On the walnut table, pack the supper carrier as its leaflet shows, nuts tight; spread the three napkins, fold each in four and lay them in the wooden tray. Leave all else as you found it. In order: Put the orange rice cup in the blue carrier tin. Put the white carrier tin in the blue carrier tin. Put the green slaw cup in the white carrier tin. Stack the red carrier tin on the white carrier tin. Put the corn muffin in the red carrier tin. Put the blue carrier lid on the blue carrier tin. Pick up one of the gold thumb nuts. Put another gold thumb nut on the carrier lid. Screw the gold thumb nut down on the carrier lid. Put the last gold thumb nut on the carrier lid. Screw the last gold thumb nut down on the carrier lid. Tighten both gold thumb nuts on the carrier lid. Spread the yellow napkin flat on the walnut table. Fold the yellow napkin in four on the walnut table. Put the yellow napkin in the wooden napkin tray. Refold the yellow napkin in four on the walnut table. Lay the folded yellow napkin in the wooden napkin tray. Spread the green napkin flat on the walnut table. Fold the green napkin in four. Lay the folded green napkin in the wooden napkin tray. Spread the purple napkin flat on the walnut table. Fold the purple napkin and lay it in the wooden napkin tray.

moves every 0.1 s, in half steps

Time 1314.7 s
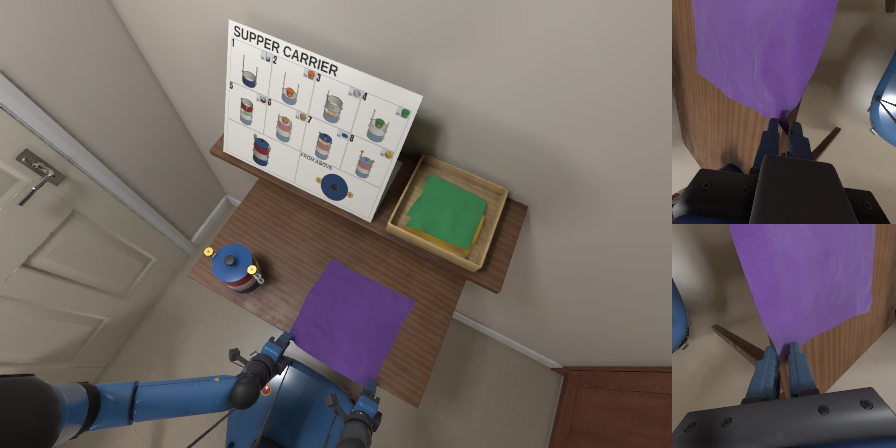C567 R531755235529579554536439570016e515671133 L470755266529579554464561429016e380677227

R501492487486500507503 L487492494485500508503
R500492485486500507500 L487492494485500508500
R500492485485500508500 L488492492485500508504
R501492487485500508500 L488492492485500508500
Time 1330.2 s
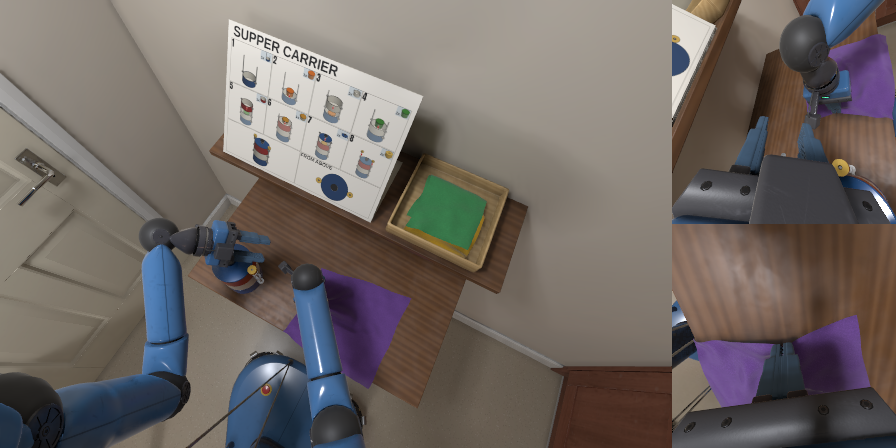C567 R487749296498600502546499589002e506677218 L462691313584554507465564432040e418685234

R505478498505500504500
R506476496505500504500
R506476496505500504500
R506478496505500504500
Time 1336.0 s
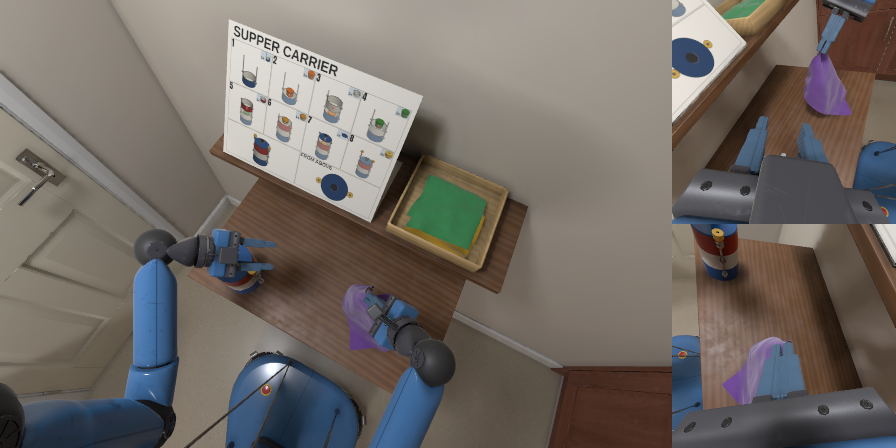C567 R525691284464571560548459577002e514673180 L469678304586549511490538408040e419673222

R521472497510502502500 L512502484474484494500
R521470497509502504500 L513502486476484495500
R520470496509504504500 L514500484476484495500
R520472496510504502500 L514500484476484495500
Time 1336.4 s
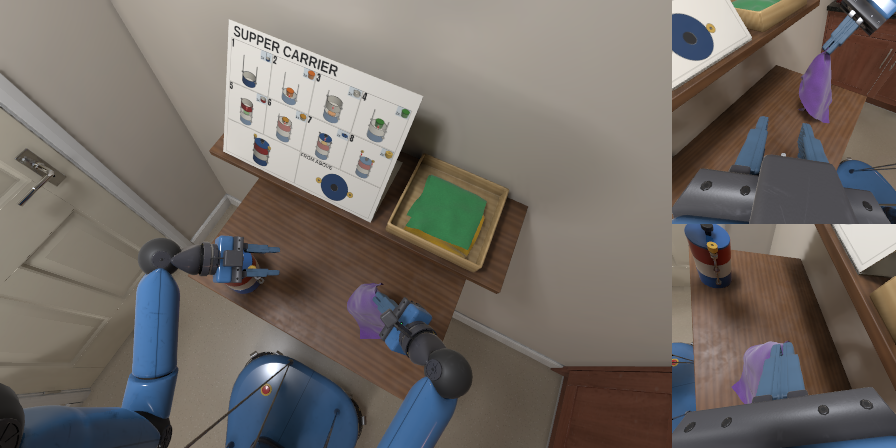C567 R530684284464566566551455573002e514673180 L472678301587548513503520402040e418672217

R517474497508506502500 L514500484476484495500
R514476498506508501500 L513500486477484493500
R512478499504510500500 L511500485477486493500
R511482501502514501500 L511502485476486495500
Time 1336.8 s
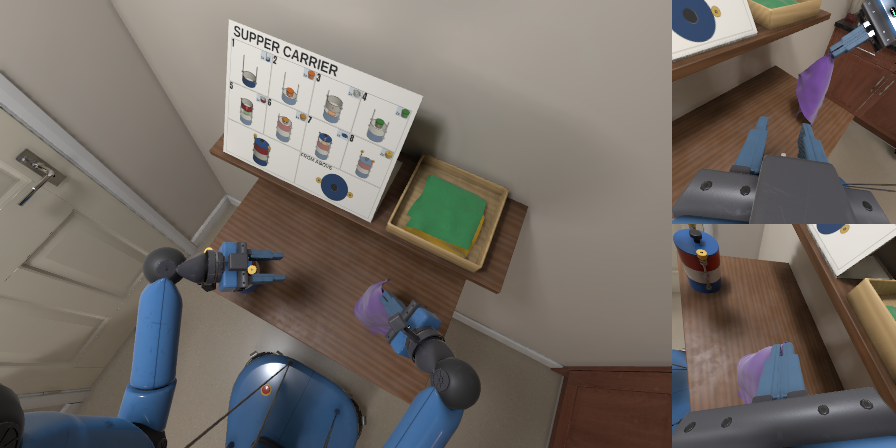C567 R533679283468563571556453568002e513673179 L475678298587547514515501401040e417671213

R507484503500516500500 L513502486479486497500
R505488504499518497500 L513504486484488497500
R505488504499520497500 L511504485488490497500
R503490504496522498500 L509504485491492496500
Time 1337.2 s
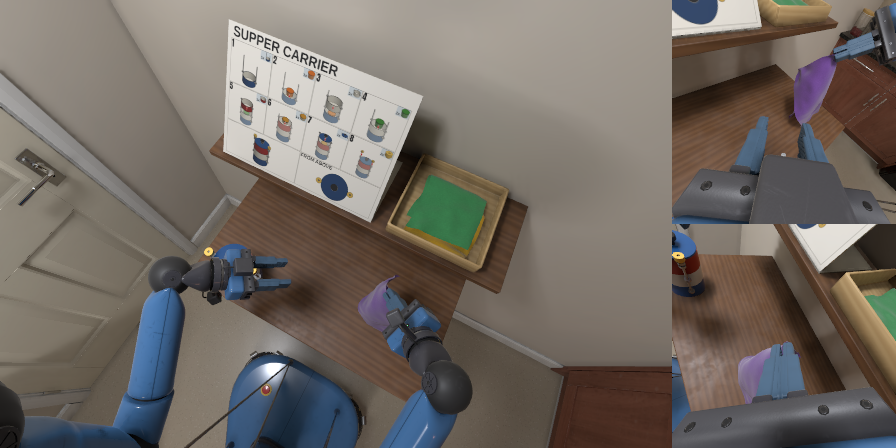C567 R534677284477564574564453561002e512673177 L478679295587547516523490403040e415670209

R500492504496522498500 L509506486
R500492504496522498500 L510506489498498499500
R500490504496524498500 L510508489500498500500
R500492504496524498500 L510508489503498499500
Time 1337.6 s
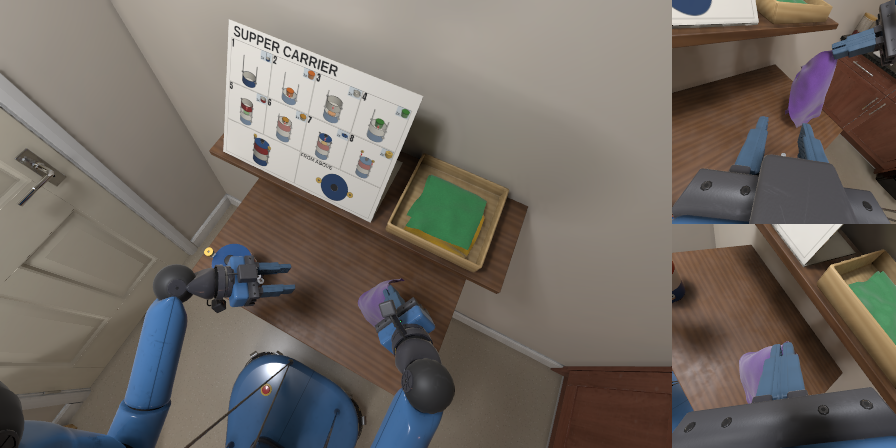C567 R534675285491566574573453550002e512673176 L480680292587546518526487404040e414669205

R501492503496522498500 L510508489504500500500
R501492503495522497500 L510508489506502501500
R501490503495522497500 L510508489506500501500
R501492503496522498500 L507510490504500500500
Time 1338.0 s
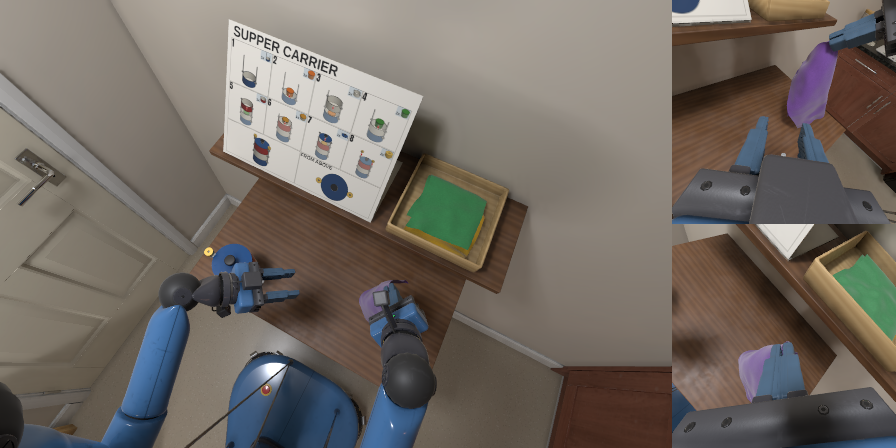C567 R534673286506569572580454537002e513673177 L482683290587546520526492404040e411668202

R501494503496520498500 L507508490504500500500
R500492504497520496500 L510508489504500500500
R499492502496518498500 L510508489504500500500
R499494502496514498500 L510508489504500500500
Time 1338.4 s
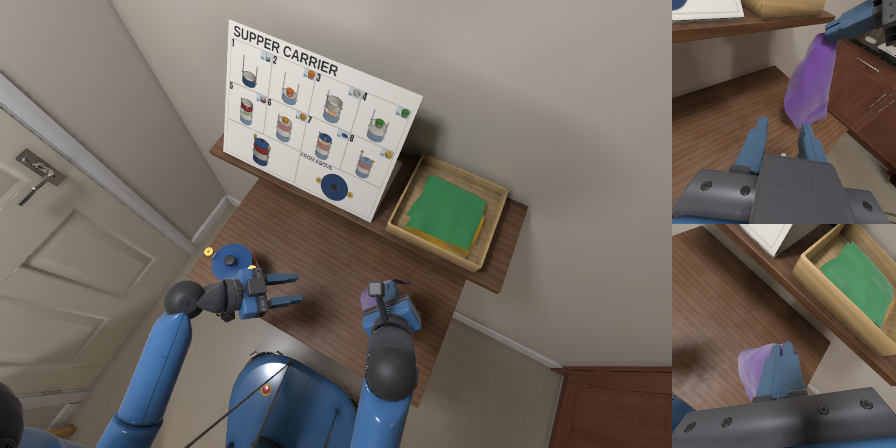C567 R534672286518571569584453527002e514673179 L484685288587545521526495404040e409667200

R500496500498510499500 L508508488504500500500
R500498500498508499500 L507508490504500500500
R500498500498506499500 L506506492
L505504494503502499500
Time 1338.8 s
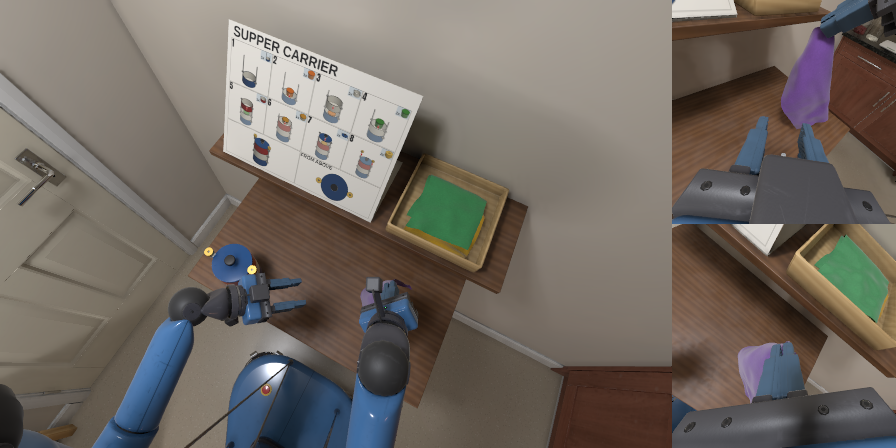C567 R534671286522571567585453523002e514673181 L486686285587544522526498403040e406666198

R502500501500502500500 L504504495503502499500
L504504495503500499500
R500498500
L501500498
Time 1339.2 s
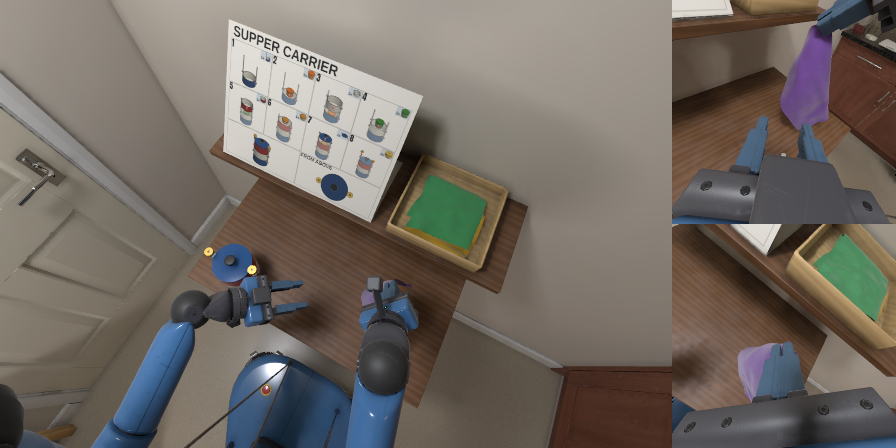C567 R535671287522571566585453522002e514673181 L486687285587543522525499403040e405666198

L501500498
hold
L500500500
hold
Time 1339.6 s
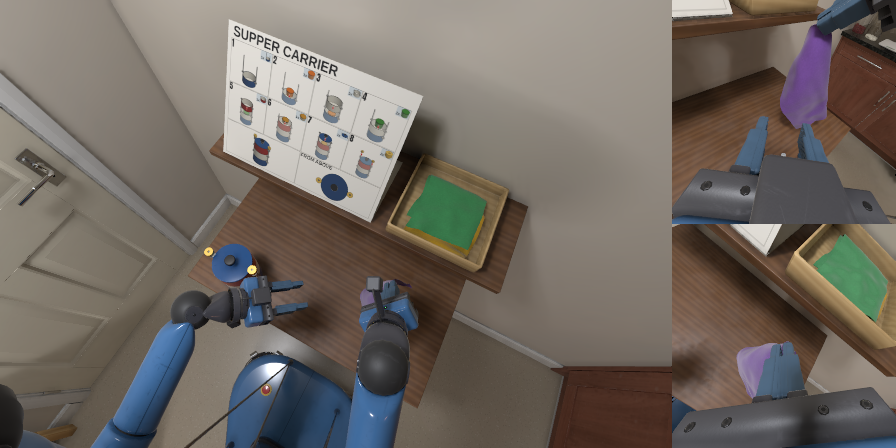C567 R535671287522571566585453522002e514673181 L486687285587543522525499403040e405666198

hold
hold
hold
hold
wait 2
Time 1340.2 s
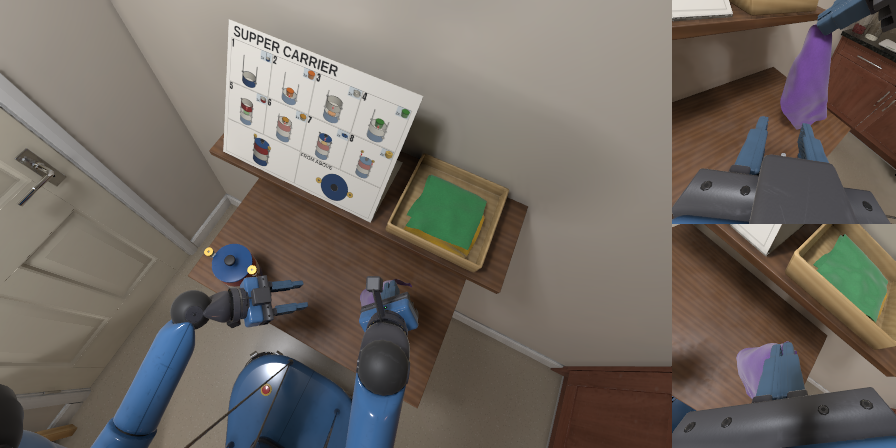C567 R535671287522571566585453522002e514673181 L486687285587543522525499403040e405666198

R500500500501498498500
R500500500503496499500
R503498499505492498500
R504498500507488494500
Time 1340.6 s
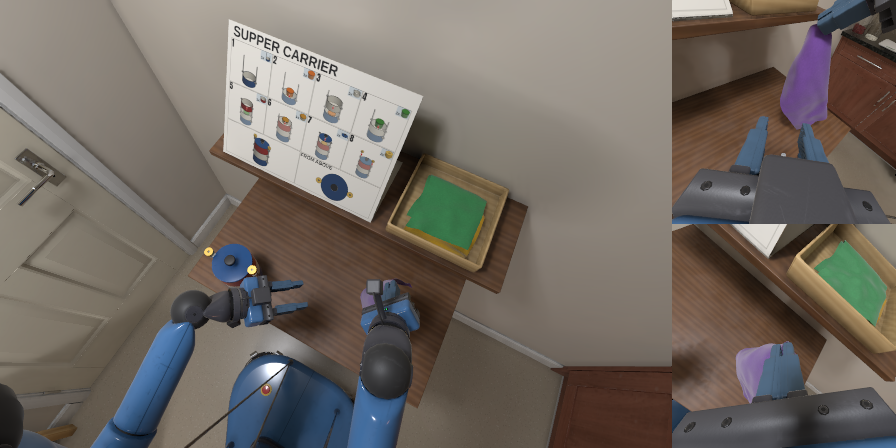C567 R535671287520569569584451525002e514673179 L486687285587543522525499403040e405666198

R505498498510484493500
R505498498512482493500
R507496499514478493500
R507496499515476492500
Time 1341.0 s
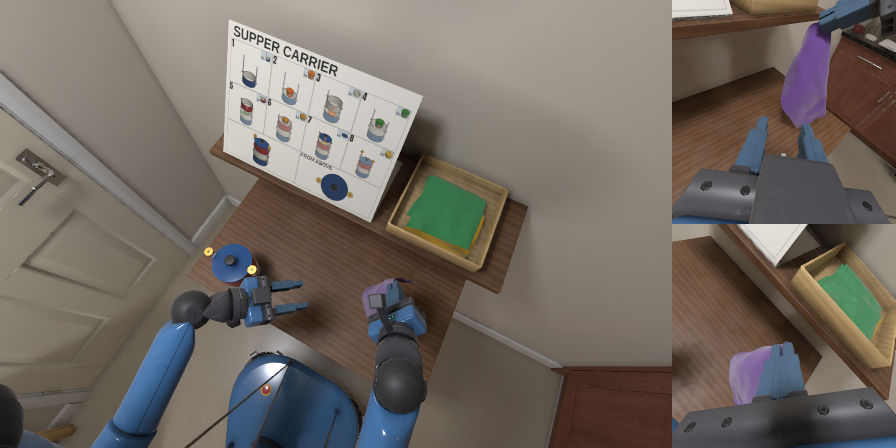C567 R536671286513563577578445531002e513673173 L486687285587543522525499403040e405666198

R507498499513476491500
R505498498513476491500
R505498498516474490500
R507498499516474490500
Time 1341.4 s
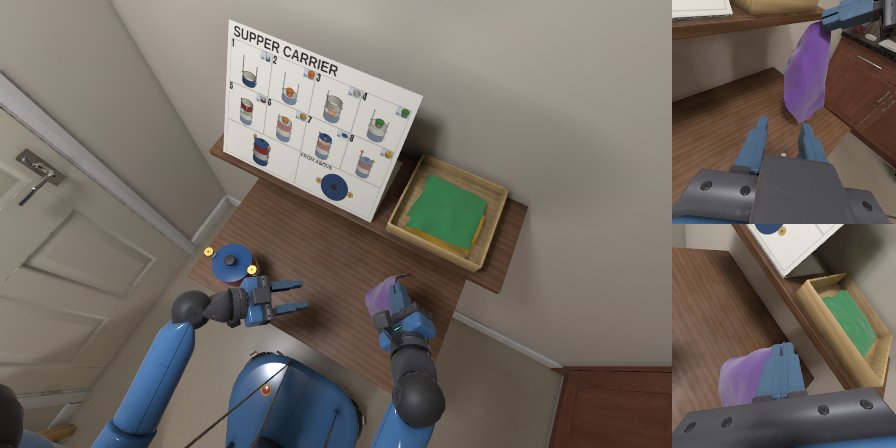C567 R538670286501552585565435539002e509672169 L486687285587543522525499403040e405666198

R508498497515476492500
R506496496515476492500
R506498496515476492500
R506498496514476489500
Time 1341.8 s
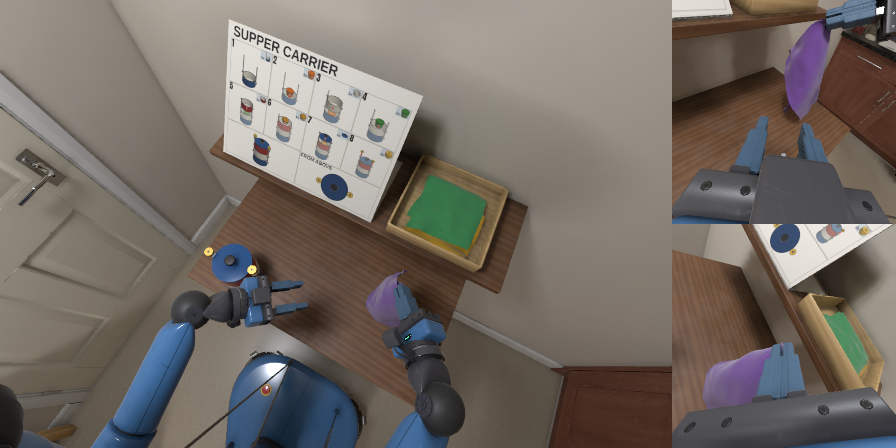C567 R539670285488542590553426542002e507672169 L486687285587543522525499403040e405666198

R506498496514474489500
R506496496515474492500
R506498496515476492500
R504498495513476491500
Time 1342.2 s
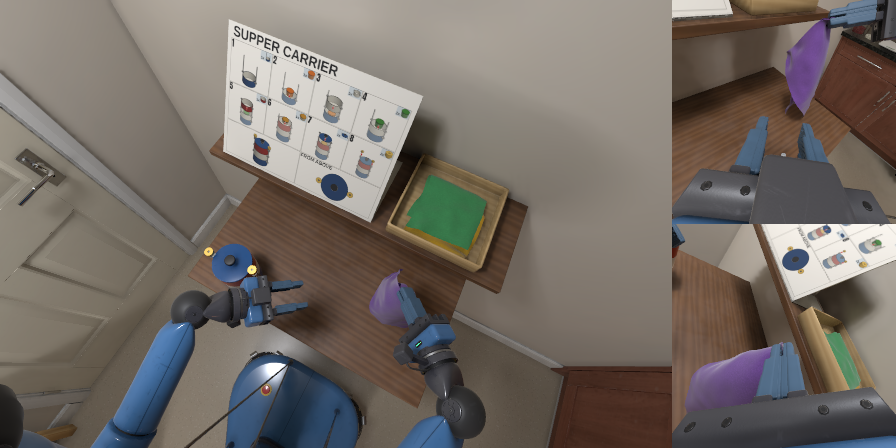C567 R541669284473534590539418542002e507672172 L486687285587543522525499403040e405666198

R504498495513474491500
R504498495515474492500
R504496495515478492500
R504498495513480491500
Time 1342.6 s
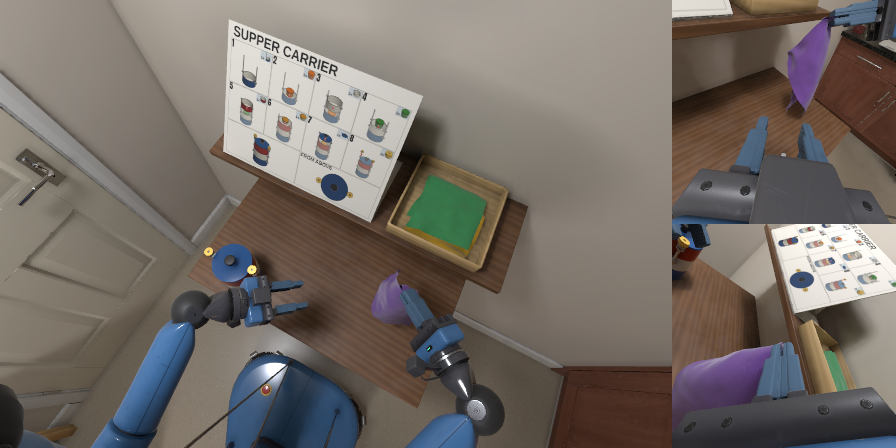C567 R542669283459526587526411539002e510673177 L486687285587543522525499403040e405666198

R504498495510482493500
R504498495507486494500
R504500497504492495500
R500500500503494499500
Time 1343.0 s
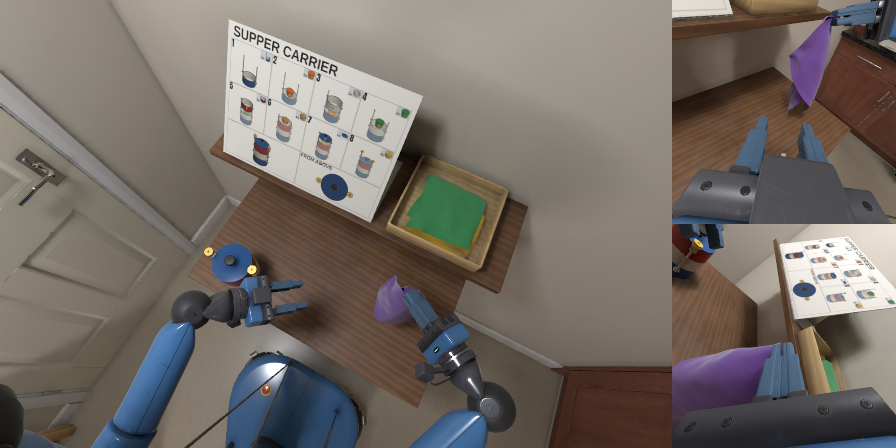C567 R542669283452523585519409536002e513673180 L486687285587543522525499403040e405666198

R498500499
hold
hold
hold
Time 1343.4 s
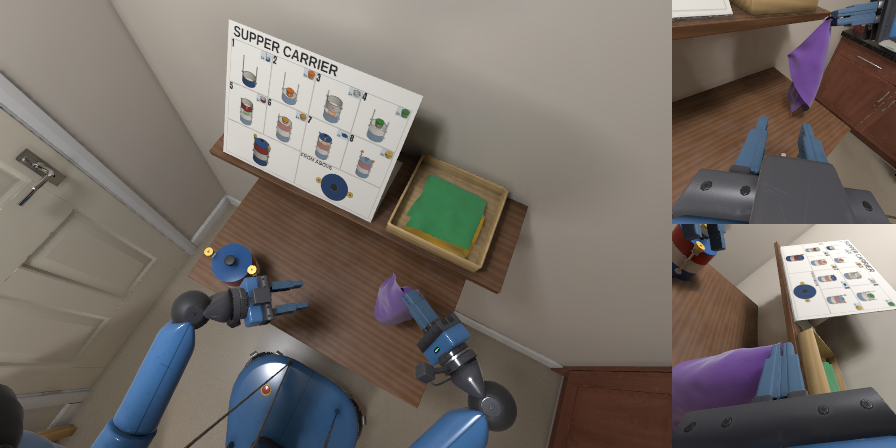C567 R542669283451523584519409536002e513673181 L486687285587543522525499403040e405666198

hold
hold
hold
hold
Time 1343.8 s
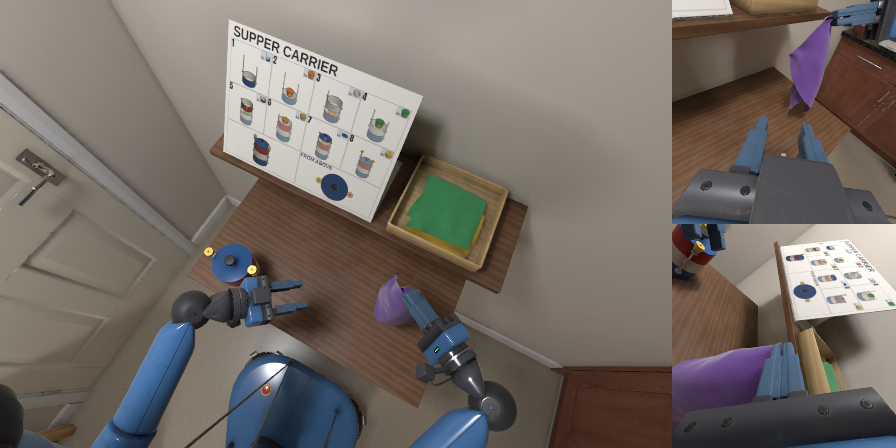C567 R542669283451523584519409536002e513673181 L486687285587543522525499403040e405666198

hold
hold
hold
hold
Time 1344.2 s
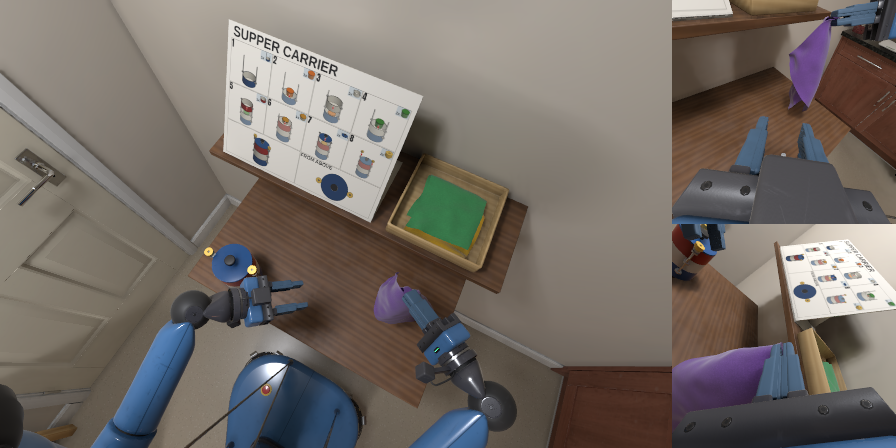C567 R542669283451523584519409536002e513673181 L486687285587543522525499403040e405666198

hold
hold
hold
hold
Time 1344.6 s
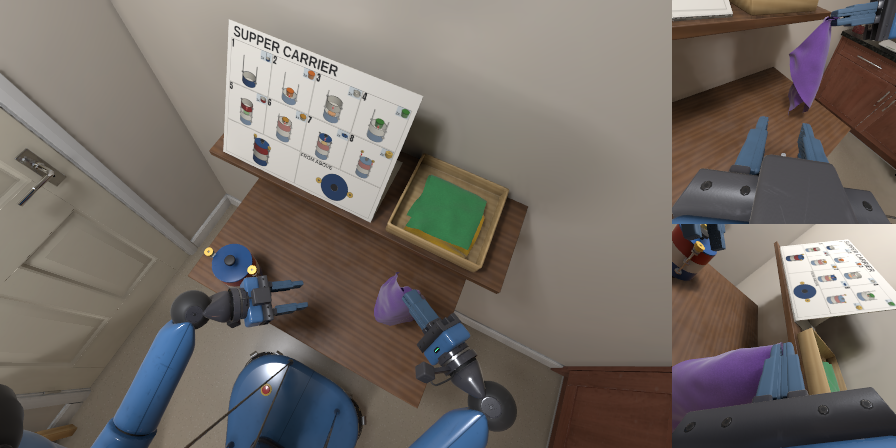C567 R542669283451523584519409536002e513673181 L486687285587543522525499403040e405666198

hold
hold
hold
hold
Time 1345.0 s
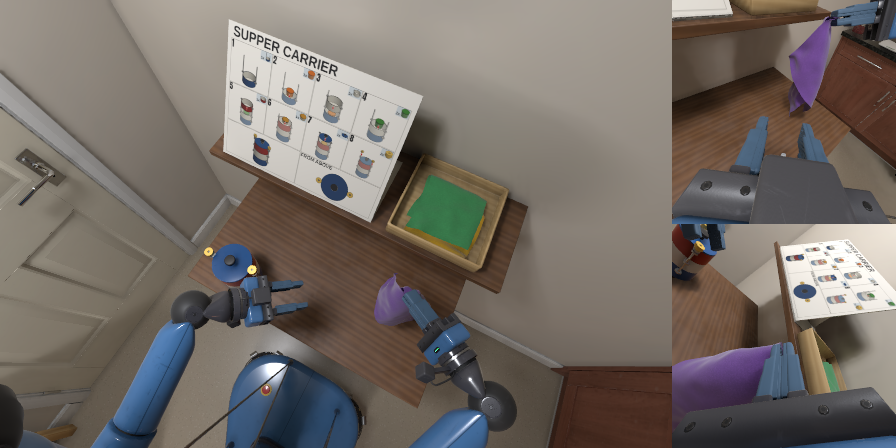C567 R542669283451523584519409536002e513673181 L486687285587543522525499403040e405666198

hold
hold
hold
hold
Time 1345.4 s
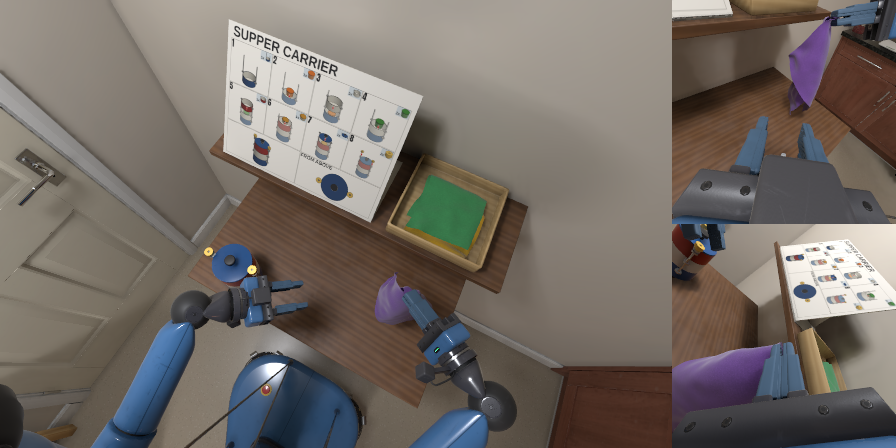C567 R542669283451523584519409536002e513673181 L486687285587543522525499403040e405666198

hold
hold
hold
hold
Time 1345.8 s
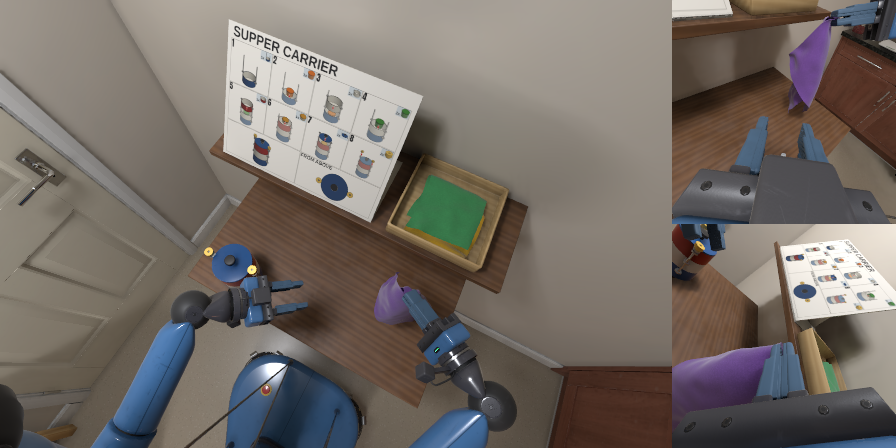C567 R542669283451523584519409536002e513673181 L486687285587543522525499403040e405666198

hold
hold
hold
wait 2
R500500500499500497500
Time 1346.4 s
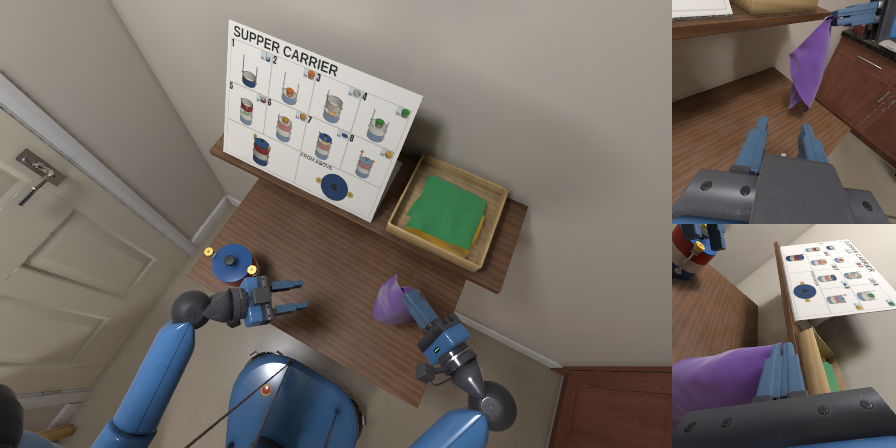C567 R542669283451523584519409536002e513673181 L486687285587543522525499403040e405666198

R500500500500498496500 L502500501
R499500502500496496500 L501500503500502500500
R499500502501496494500 L503502504
R497500501500494491500 L503502504500504500500
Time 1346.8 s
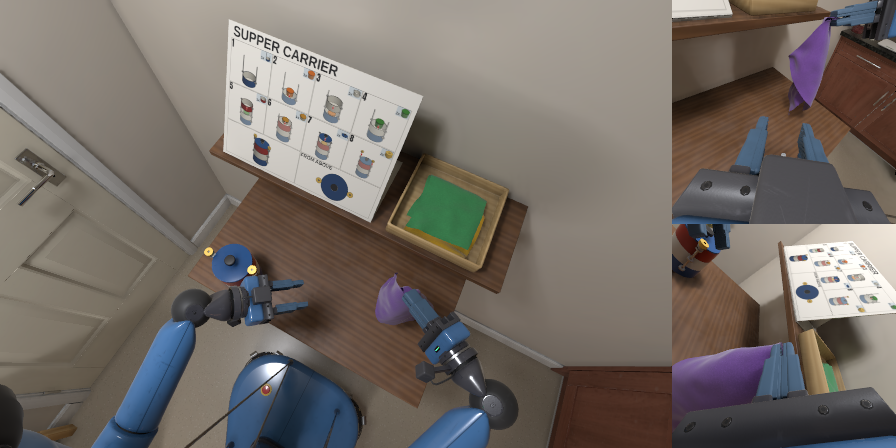C567 R542669283450525583516408537002e514673181 L487687285588543522524499403040e406666199

R496502503499494488500 L505502504501506498500
R496502503498492486500 L504504506501506498500
R496502503497490483500 L506504507501506498500
R496502503497488483500 L506504507499506497500
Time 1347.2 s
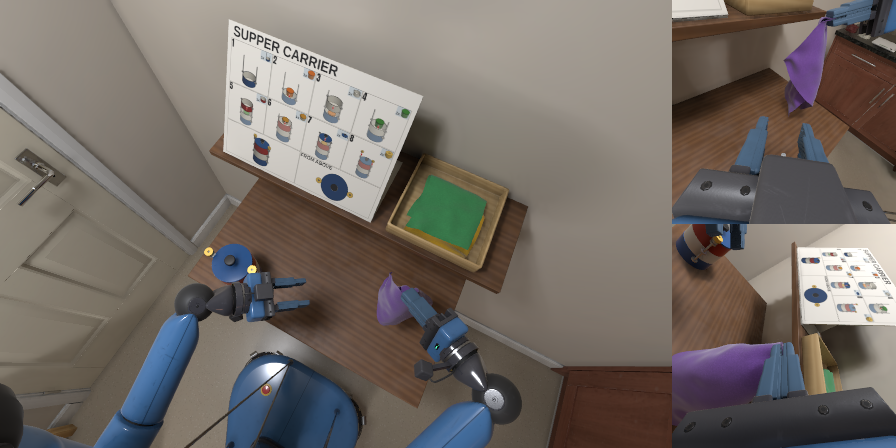C567 R541669283448531580503408538002e516673183 L488688286589542518520500402040e407667201

R496502505498488481500 L507506508499508497500
R496504505498486477500 L509506509501508498500
R496504505498486477500 L509506509501508498500
R496504505498486477500 L507504510501510498500
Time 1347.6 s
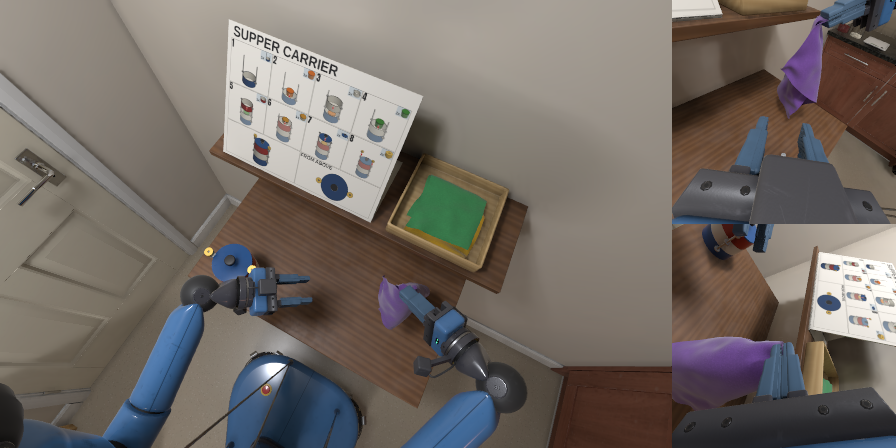C567 R541670284446541574484409539002e520673187 L490689288591540513514499401040e410669206

R496502505498486477500 L507506510499510497500
R496502503496486476500 L508506511499508497500
R496504503496486476500 L509506509501508498500
R497504505498484477500 L507506508501510498500
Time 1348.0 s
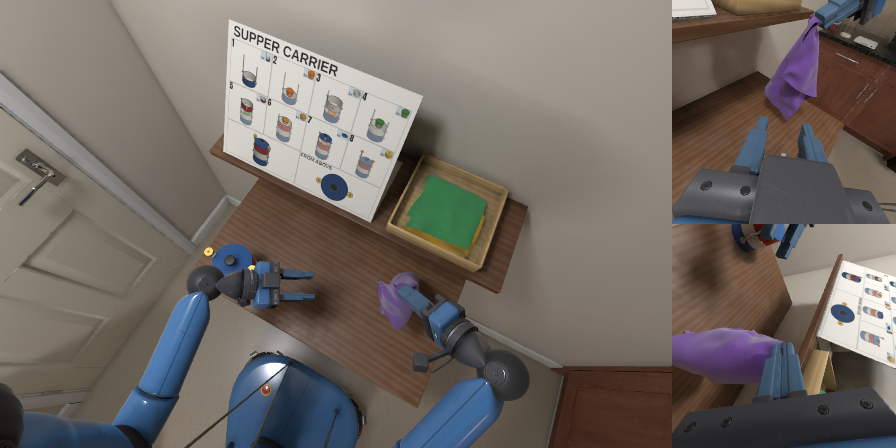C567 R540671285448553567464415539002e522672191 L491691290592539506507499400040e412671211

R497504505498484477500 L507506508499510497500
R498502504498486477500 L508506511501508498500
R496502503498486477500 L508506511501508498500
R497502505498486477500 L507506508499510497500
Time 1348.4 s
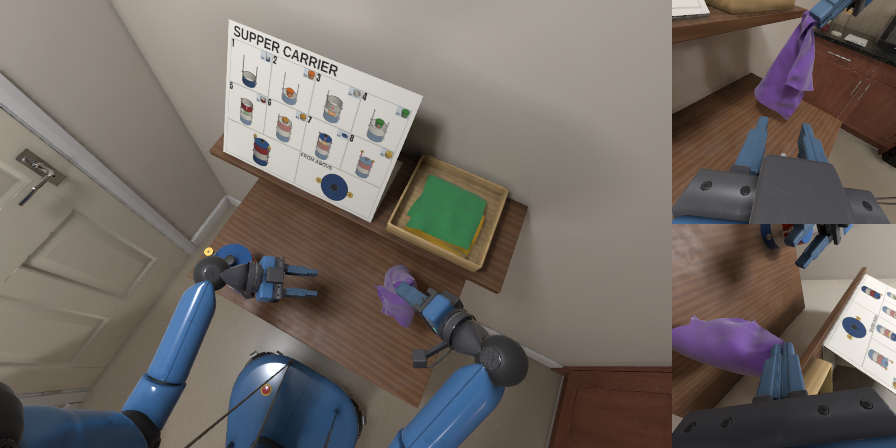C567 R539672286450563560445424535002e525671195 L493692293593537500500499400040e414672217

R497502505498486477500 L507506508499510497500
R498504504498486477500 L507506510501508498500
R498504504498486477500 L507506510501508498500
R498502504498486477500 L507506508501508498500
